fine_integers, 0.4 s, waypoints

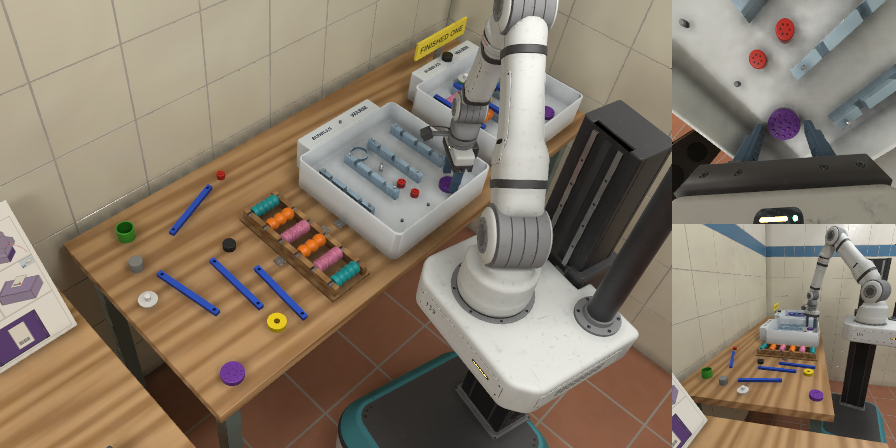R -147 -370 66, 1 0 -100, -40 -92 0, 57. Base. Camera 796 485 1255, -38 -54 -75, -85 51 7
-14658,-36972,6573,-30721,6467,-86,5675,0,0,0

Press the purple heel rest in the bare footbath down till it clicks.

-14602,-36921,6562,-30717,6468,-84,71,10,0,4
